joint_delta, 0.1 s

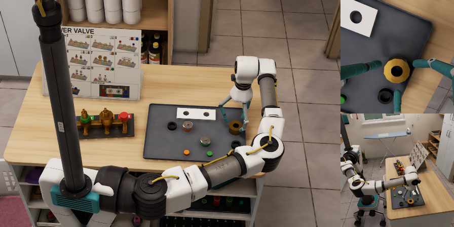R joints 92 57 -81 69 -94 95 -78, 623 -411 54, 0 0 -100, -1 -100 0, 68, tips 0 -40 199, 35 20 199, -34 21 199. Torso joints 302. Base. Camera -690 -415 1495, 66 14 -74, 21 -98 1

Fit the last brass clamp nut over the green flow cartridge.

R486501498502498485502501t500499500i500500500m500500500 B500500500
